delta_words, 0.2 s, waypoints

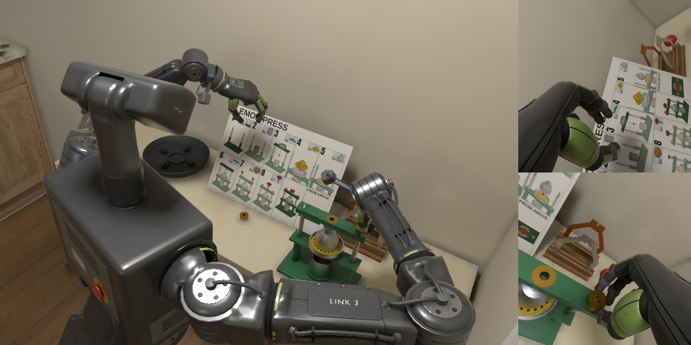R 305 740 739, 0 100 -1, 59 0 81, 12, tips 11 33 122, 25 66 125, 5 55 121, -10 43 56, -22 42 51. L 15 643 1060, 22 95 23, -97 23 -2, 34, tips 14 -22 124, 24 -71 125, 6 -71 125, -10 -40 66, -21 -39 60. Base. Camera 977, 4 62 78, 100 -7 0

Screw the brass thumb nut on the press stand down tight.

R left 4 up 2 away 2 tipaway 0 close 12t516533483i495477491m500497500r500500500l501499501 L right 0 tipaway 0 open 1t500501500i500499500m500500500r500500500l500500500 B500500500
